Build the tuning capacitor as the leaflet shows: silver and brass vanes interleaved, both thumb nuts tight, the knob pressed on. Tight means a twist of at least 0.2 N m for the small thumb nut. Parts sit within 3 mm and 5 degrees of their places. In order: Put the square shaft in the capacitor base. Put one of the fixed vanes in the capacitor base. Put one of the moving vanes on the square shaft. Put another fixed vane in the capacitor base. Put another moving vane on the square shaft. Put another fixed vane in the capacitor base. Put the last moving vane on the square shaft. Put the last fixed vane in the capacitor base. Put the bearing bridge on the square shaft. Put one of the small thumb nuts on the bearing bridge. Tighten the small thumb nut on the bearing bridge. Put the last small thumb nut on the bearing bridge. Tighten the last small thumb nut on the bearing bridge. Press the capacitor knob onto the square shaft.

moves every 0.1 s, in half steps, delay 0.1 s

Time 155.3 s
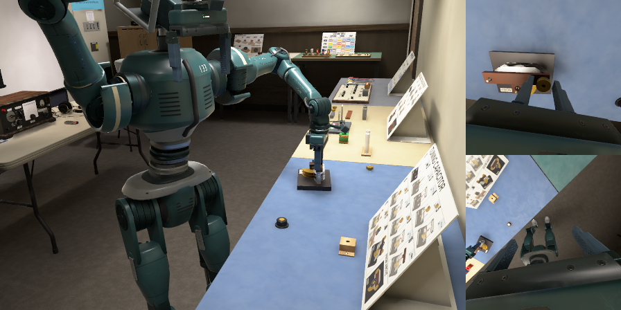C519 R482532463500600500424500435110e408489465 L570637593501600501485501401038e539549652

L500500500499390502500
L500500500499390502500e495508504
L500500500500390500500
L500498500500390500500e496506505
L500498500500390500500
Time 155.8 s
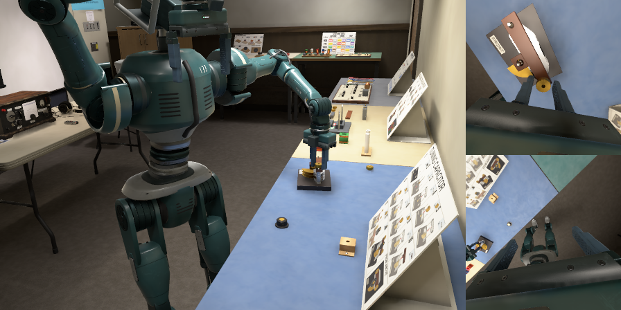C519 R482532463500600500424500435110e408490466 L570637593500600501585500447038e538551653

L500500500500390500500e496508505
L500500500500390500500
Re500500500 L500500500499388502500e492510504
L500500500499388502500
L500500500500390500500e493512502
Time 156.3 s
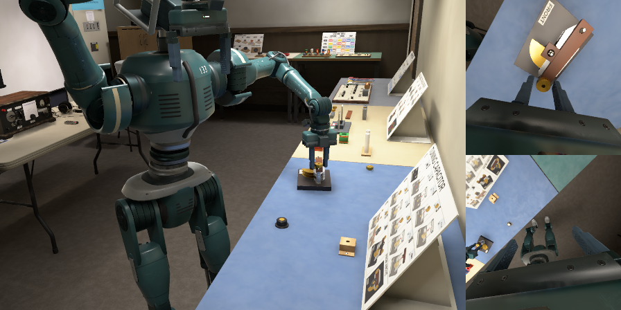C519 R482532463500600500424500435110e408490466 L570637593500600501588500548038e537553653

L500500500500390500500
L500500500500390500500
L499500502500390500500e494512501
L500498500500390500500
L501498498499388502500
